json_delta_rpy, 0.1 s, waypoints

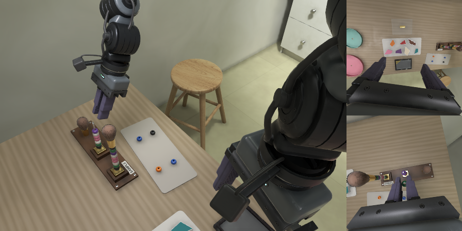R 339 -439 159, 41 -15 -90, -35 -94 0, 16. L 535 13 375, 4 -17 -98, -53 -84 12, 94. Base. Camera 753 34 759, -60 -36 -71, -52 86 0

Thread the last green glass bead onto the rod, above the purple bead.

{"right": {"position": {"x": 28.0, "y": -9.8, "z": 2.3}, "rotation": {"roll": 0.0, "pitch": 0.1, "yaw": -0.1}, "grip": 0.14}, "left": {"position": {"x": 0.2, "y": 1.0, "z": 0.1}, "rotation": {"roll": 0.1, "pitch": 0.0, "yaw": 0.0}}, "base": {"forward": -0.2, "left": 0.5, "turn_left": 0.0}}
